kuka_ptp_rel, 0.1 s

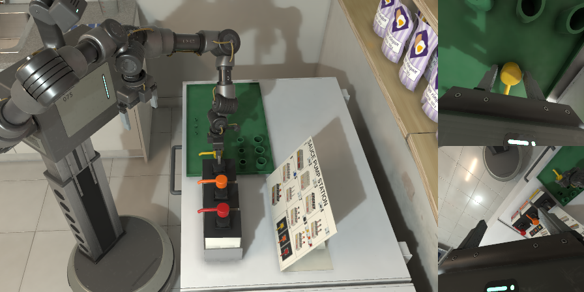R joints 136 -4 -87 112 -68 41 -145, 313 48 542, 0 0 -100, 0 100 0, 110. L joints 66 60 -123 105 -40 -24 -14, 330 429 27, 1 0 -100, 62 -79 0, 55. Torso joints 936. Base. Camera 1050 -587 1434, -39 55 -74, 82 58 0

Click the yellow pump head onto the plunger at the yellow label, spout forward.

L: GRIP(30.2)
